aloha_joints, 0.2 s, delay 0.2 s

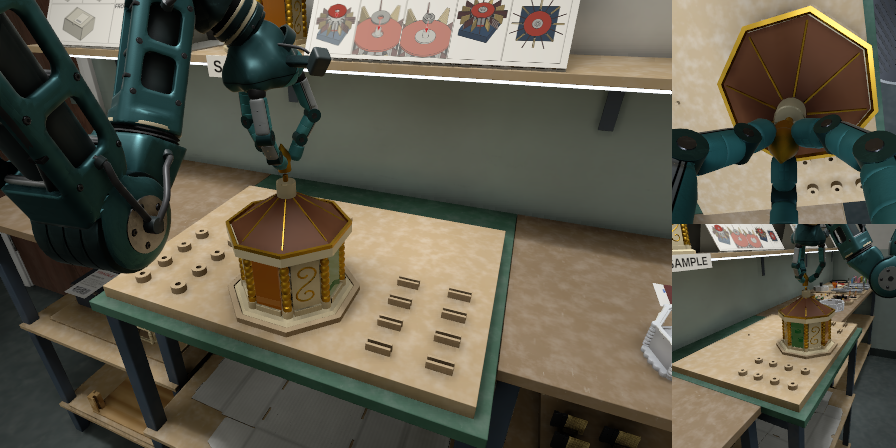R joints 15 12 137 -39 -110 -154, 381 -167 1049, 6 -13 -99, -36 92 -14, 15, tips 0 -15 152, 13 7 152, -15 8 152. Torso joints 752. Base. Camera -156 -240 1242, 87 1 -49, 0 -100 -1
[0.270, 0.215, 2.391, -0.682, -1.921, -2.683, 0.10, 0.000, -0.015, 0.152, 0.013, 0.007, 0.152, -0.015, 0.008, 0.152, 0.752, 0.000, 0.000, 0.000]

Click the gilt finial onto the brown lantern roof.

[0.306, 0.235, 2.371, -0.632, -1.957, -2.691, 0.00, 0.000, 0.006, 0.139, -0.014, -0.009, 0.132, 0.013, -0.007, 0.133, 0.752, 0.000, 0.000, 0.000]
